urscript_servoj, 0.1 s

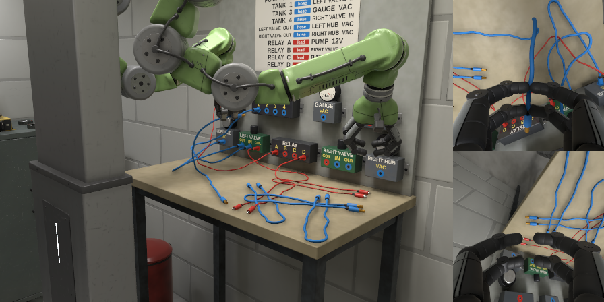R joints 49 -31 83 58 155 135 -37, 407 -417 179, 33 24 -91, -58 82 0, 13, tips 18 -15 130, 18 14 130, -18 15 130, -18 -14 130. L joints -13 -27 77 69 54 -145 -50, 466 125 192, 14 4 -99, 48 87 10, 0, tips 19 9 130, 18 -6 131, -18 -9 130, -18 8 129. Torso joints 820. Base. Camera -517 -888 395, 68 70 -21, 72 -70 0
servoj([0.8561, -0.5327, 1.4470, 1.0078, 2.7047, 2.3502, -0.6386]) # right
rq_move(228) # right
set_thumb([0.018, -0.015, 0.130]) # right
set_index([0.018, 0.014, 0.130]) # right
set_middle([-0.018, 0.015, 0.130]) # right
set_ring([-0.018, -0.014, 0.130]) # right
servoj([-0.2287, -0.4780, 1.3427, 1.2104, 0.9344, -2.5281, -0.8695]) # left
rq_move(255) # left
set_thumb([0.019, 0.009, 0.130]) # left
set_index([0.018, -0.006, 0.131]) # left
set_middle([-0.018, -0.009, 0.130]) # left
set_ring([-0.018, 0.008, 0.129]) # left
set_torso([0.820])
set_base([0.000, 0.000, 0.0000])

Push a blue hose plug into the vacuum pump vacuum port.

servoj([0.8554, -0.5334, 1.4467, 1.0087, 2.7043, 2.3496, -0.6377]) # right
set_index([0.018, 0.015, 0.130]) # right
set_middle([-0.018, 0.014, 0.131]) # right
set_ring([-0.018, -0.015, 0.130]) # right
servoj([-0.0999, -0.4509, 1.3853, 1.1251, 0.9054, -2.5756, -0.8020]) # left
set_thumb([0.019, -0.007, 0.119]) # left
set_index([0.018, 0.018, 0.112]) # left
set_middle([-0.018, 0.014, 0.114]) # left
set_ring([-0.018, -0.014, 0.113]) # left
